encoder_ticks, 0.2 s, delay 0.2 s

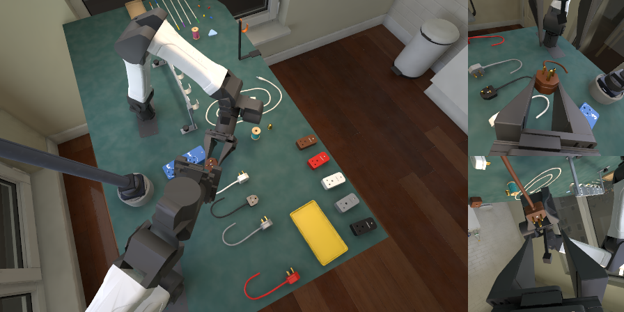R joints 43 -44 137 22 72 0, 226 -70 203, 41 82 -40, -86 49 13, 46. L joints 33 20 107 51 22 93, 255 -35 158, -50 -79 -37, -85 53 1, 31. Camera 251 -291 754, 10 40 -91, 96 -27 -1
2541,1546,3605,2302,2862,2044,46,2424,2272,3269,2630,2296,3105,31

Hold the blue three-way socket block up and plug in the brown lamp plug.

2583,1586,3544,2390,2913,2085,75,2412,2304,3226,2616,2299,2941,26
